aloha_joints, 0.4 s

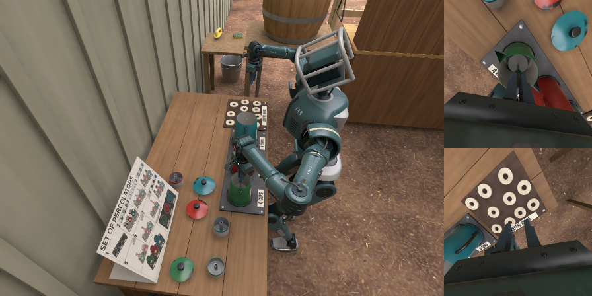R joints 126 91 -108 116 -82 107 -131, 329 -430 221, -1 0 -100, -39 -92 1, 26. L joints 111 70 -107 128 -83 88 -87, 347 275 160, 0 0 -100, 59 -81 0, 7. Torso joints 369. Base. Camera 347 1012 1103, 8 -69 -72, -99 -12 0
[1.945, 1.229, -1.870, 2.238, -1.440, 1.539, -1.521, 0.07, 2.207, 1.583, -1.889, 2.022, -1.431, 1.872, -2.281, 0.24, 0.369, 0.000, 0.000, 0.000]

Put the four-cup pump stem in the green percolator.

[1.869, 1.228, -1.940, 2.248, -1.550, 1.439, -1.509, 0.00, 2.208, 1.583, -1.888, 2.021, -1.430, 1.873, -2.281, 0.24, 0.369, 0.000, 0.000, 0.000]
